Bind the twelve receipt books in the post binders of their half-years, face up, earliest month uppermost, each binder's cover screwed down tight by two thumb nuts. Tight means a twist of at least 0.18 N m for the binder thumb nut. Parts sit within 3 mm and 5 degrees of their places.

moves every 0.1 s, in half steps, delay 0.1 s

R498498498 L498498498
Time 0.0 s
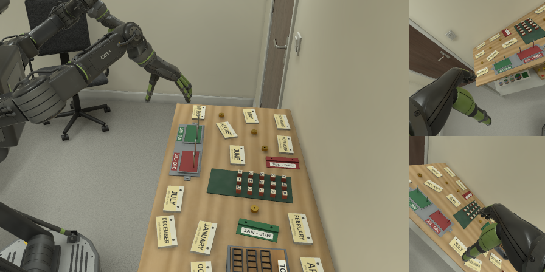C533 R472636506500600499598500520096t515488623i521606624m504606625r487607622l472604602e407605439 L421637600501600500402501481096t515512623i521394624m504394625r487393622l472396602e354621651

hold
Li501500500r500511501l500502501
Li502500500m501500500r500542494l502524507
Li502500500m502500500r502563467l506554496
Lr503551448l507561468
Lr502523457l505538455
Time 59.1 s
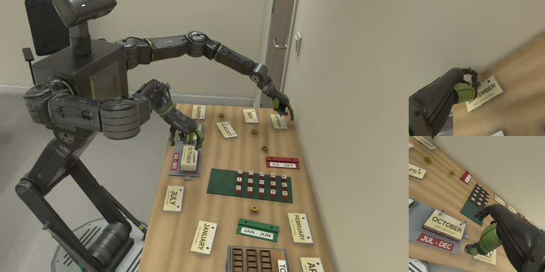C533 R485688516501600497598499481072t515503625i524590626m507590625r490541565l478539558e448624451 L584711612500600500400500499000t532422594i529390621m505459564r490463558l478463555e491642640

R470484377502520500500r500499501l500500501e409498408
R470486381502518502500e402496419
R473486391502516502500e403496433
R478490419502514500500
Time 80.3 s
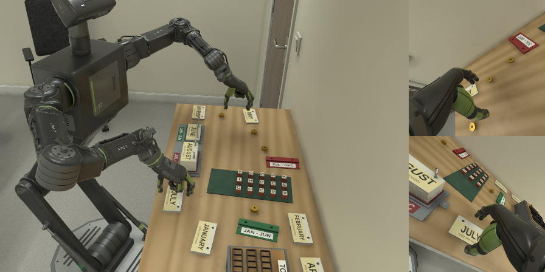C533 R479711485500600500600500494076t515501625i524592626m507593625r490540566l478539559e417641423 L538690597500600500400500493076t515499624i524408625m507408625r490460566l479461560e473634659

L564516589500494498500
L554534575500496500500
L543550560500496500500
L528562539
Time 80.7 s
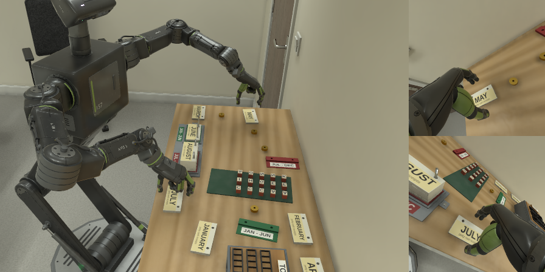C533 R479710485500600499600500494076t515501625i524592626m507593625r490540566l478539559e417641423 L552696615499600500401499489076t515499624i524408625m507408625r490460566l479461560e469637662

L515566521
L504556508
L498540500
L498518498
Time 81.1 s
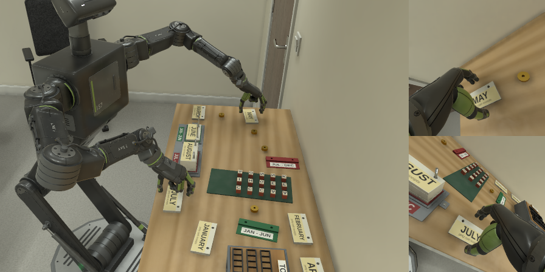C533 R479710485500600499600500494076t515501625i524592626m507593625r490540566l478539559e417641423 L555709619499600500401499489076t515499624i524408626m507408625r490460566l479461560e471639661

hold
hold
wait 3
R498498498 L496496496
hold
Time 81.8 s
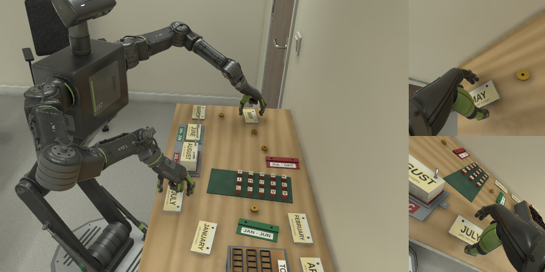C533 R479710485500600499600500494076t515501625i524592626m507593625r490540566l478539559e417641423 L555711619500600500401500489076t515499624i524408625m507408625r490460566l479461560e471639660

R498498496
hold
hold
R496508500500498498500t500504500i500497500m500496500 L502504502500504498500t500496500i500504500m500504500
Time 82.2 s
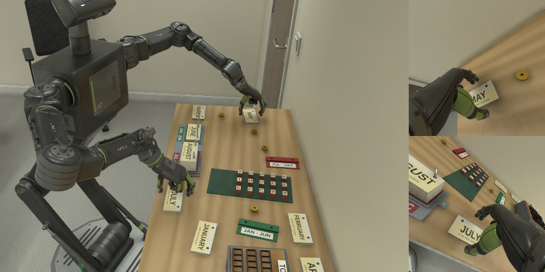C533 R479710484500600499600500494076t515501625i524592626m507593625r490540566l478539559e416641423 L555711619500600500401500489076t515499624i524408625m507408625r490460566l479461560e471639660

R496518500 L504510504500510498500i500502500m500502500
R496524500502498500500t500499500i500501500m499500500 L502518502500510500500i500503500m500503500e506498498
R498524500t500504500i500499500m500498500r500500499 L500522500500506500500t500495500i500502500m500503500e510498496
R498522500t500502500m500499500r500500501 L500522498t499500500i500499500m500501500e510500494
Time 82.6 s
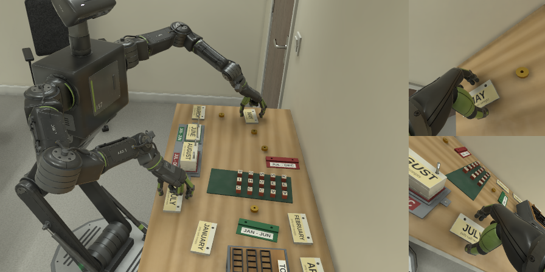C533 R479714485500600500600500495073t515503625i524591626m506590625r490540566l478539559e416643423 L556714620500600500400500494070t515495624i524411625m506411625r490460566l479461560e472640660

R498518500t500505500m500497500r500500499 L498518498i500501500
R498508500t500510500i499495500m500494500r500500497l501500498 Lt500501500
Rt500513500i499494500m500493500 L496504500i500501500
Rr500500497l501501497 L498504500
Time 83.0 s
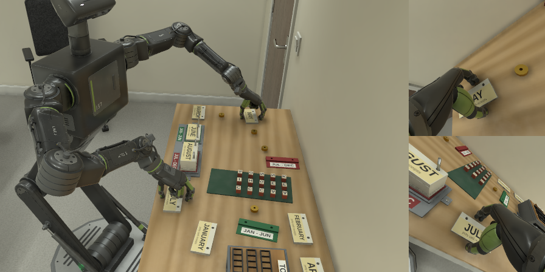C533 R479717485501600500600499495065t515507625i523587626m506587625r490540564l479539558e417645423 L556717619501600500400501495068t515494624i524412625m506412625r490460566l479461560e473640659

Rt501507500m500498500r500500497 Lm500499501
Rt501508499i500496500m500496500l500500498 Lt500495500i500506500m500506501
Rt501513498i500493499m500494499r500500497l500500498 Lt500488500i500512500m500512501
R498506498t501513498i500492499m500493499l500500498 L498502500
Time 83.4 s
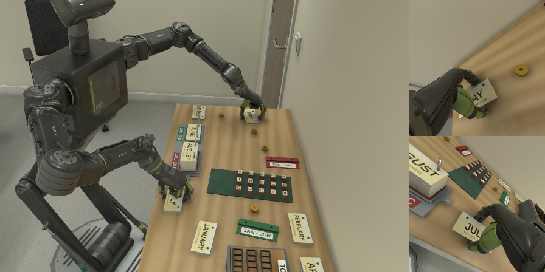C533 R479717485501600500600499496055t515513624i523584626m506582625r490540561l479540556e417644423 L557717619501600500400501495064t515493624i524415626m506413625r490460566l479461560e473640659

Rt500514498i500491499m500491499r500501497l500501498 L496504500500500502500t500498500i499500500m500501500
R496506498i500493500m500491499l500501498 Lt501493499i499502499m500500499r500500499l500500498
Rr500501498l500501498 Lt501487499i499505499m500502499r500500497
R496502498 Lt501487499i500507499m500505499l501500497
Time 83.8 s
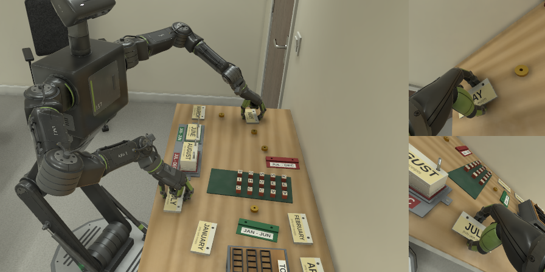C533 R479717485501600500600499495052t515514624i523581625m506580625r490541558l478541553e417645423 L557717619501600500400501495054t515487624i523419625m506419625r490460565l479461559e473640659

R496488498 Lt501485498i500509499m500508499r500500497
R498468498t500514499r499501499l500501499 Lr500500497l501499497
R500432504e502458498 Lr500500497
R503406516e508442506 Lt501485498r500500497l500500498
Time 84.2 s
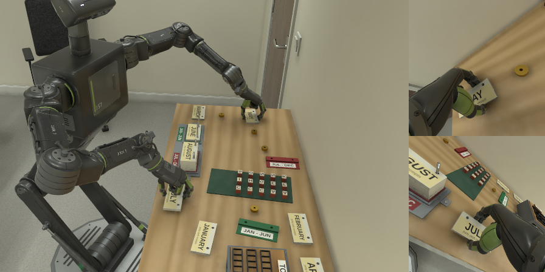C533 R479712485500600500600500495052t515514624i524581625m506580625r490542557l478542552e416643423 L557717619500600500400500495052t515487624i524421625m506420625r490460561l479460555e473640659

R508400540e529440517 Lr500500497l500500498
R511412564e556448535
R520436591e585458556
R523464611e604474579 Lt502484498r500499498l500499498
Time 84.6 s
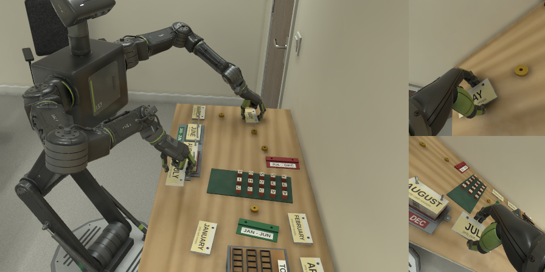C533 R481693495501600500600499495051t515514625i524581625m506580625r490542556l478542551e422631426 L557717619501600500400500495051t514487624i524421625m506421625r491460558l479460553e473640659

R524484621e607486595
R526492623t501515498r500501499
R524502617 Lr499498499l500499499
R519506603500500500500 L496502500
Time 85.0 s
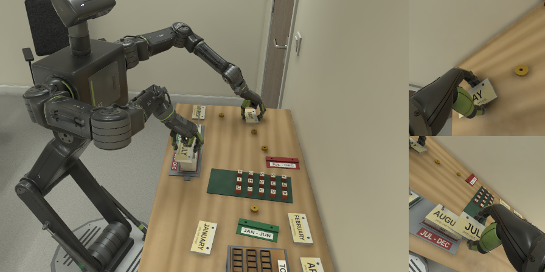C533 R487690521500600500600500495051t515514625i524581625m506580625r490542556l478542551e444628445 L557717619500600500400500495051t515487624i524421625m506421625r491459556l479459551e473640659

R514512573e544506572 L496500500
R508514544
R503510518
hold
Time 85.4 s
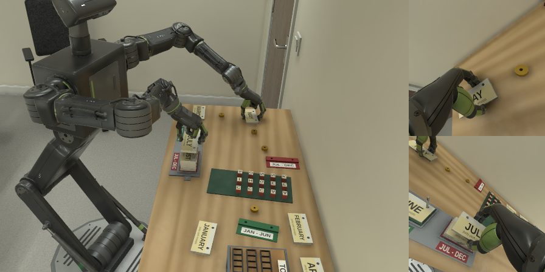C533 R490693535500600500600500495051t515514625i524581625m506580625r490543556l478542551e454629461 L557717619500600500400500495051t515487624i524421625m507421625r490458556l478458551e473640659

hold
hold
R494504500498500498500
R492510502498498498500
